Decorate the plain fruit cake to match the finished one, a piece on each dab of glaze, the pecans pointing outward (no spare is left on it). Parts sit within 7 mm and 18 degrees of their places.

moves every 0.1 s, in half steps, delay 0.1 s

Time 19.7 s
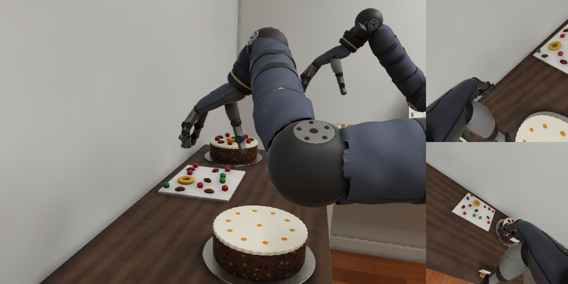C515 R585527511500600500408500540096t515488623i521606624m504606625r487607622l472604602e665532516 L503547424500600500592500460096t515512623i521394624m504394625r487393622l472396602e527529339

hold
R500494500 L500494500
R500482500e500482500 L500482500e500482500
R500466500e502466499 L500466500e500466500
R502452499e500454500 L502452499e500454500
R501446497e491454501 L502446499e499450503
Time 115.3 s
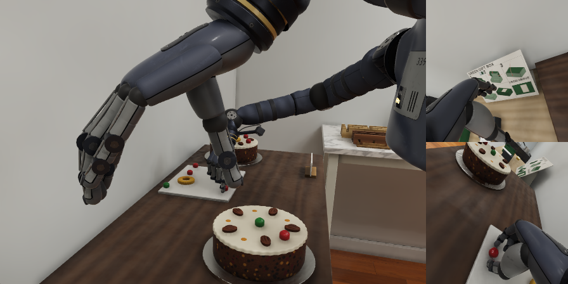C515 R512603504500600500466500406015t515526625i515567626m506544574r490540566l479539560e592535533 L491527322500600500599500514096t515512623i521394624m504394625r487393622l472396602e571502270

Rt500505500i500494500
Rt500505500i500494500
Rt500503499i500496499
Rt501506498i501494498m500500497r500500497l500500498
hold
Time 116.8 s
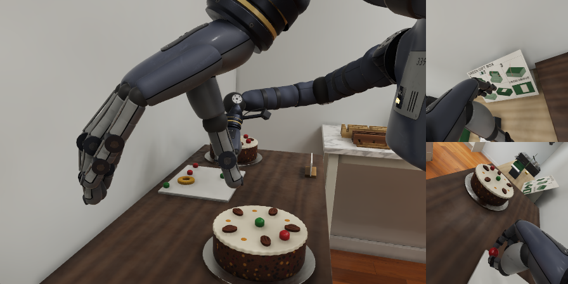C515 R517587490499600500482500402006t515532625i515562626m507544567r490541560l479541554e593530535 L491527322500600500599500514096t515512623i521394624m504394625r487393622l472396602e571502270

R537470405499480498500
R539474404499480498500
R537478405500482500500
R538482402498480501500
R540484401499480498500
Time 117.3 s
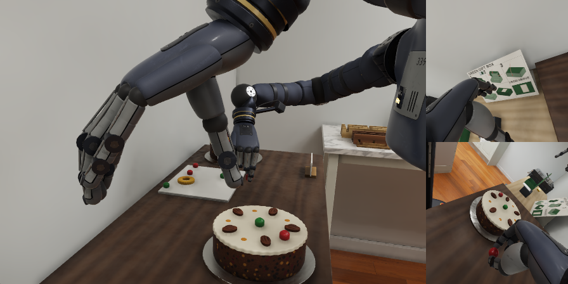C515 R527579464500600501500501400006t515532625i515562626m507544567r490541560l479541554e588531533 L491527322500600500599500514096t515512623i521394624m504394625r487393622l472396602e571502270

R538488402499480498500
R538492402500480500500e450522466
R538496402500480500500e444520459
R536500407500482500500
R534506418498482501500
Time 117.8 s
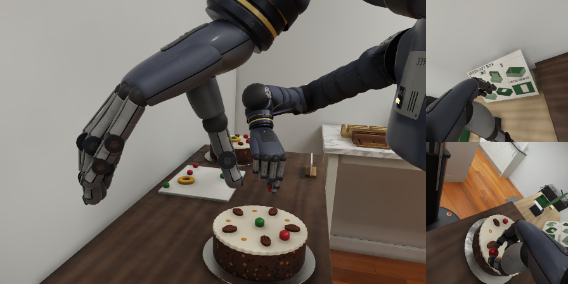C515 R538576437500600501519501402006t515532625i515562626m507544567r490541560l479541554e575537524 L491527322500600500599500514096t515512623i521394624m504394625r487393622l472396602e571502270

R527512438497482499500
R516518460499484498500
R509516479500488500500
hold
hold
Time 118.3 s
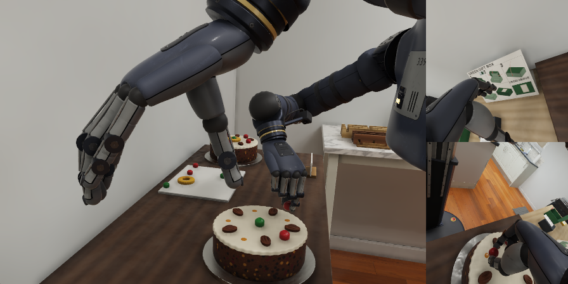C515 R543580422500600500534500406006t515532625i515562626m507544567r490541560l479541554e566543514 L491527322500600500599500514096t515512623i521394624m504394625r487393622l472396602e571502270

hold
R500512500
R500524500
R500526500
R500522500
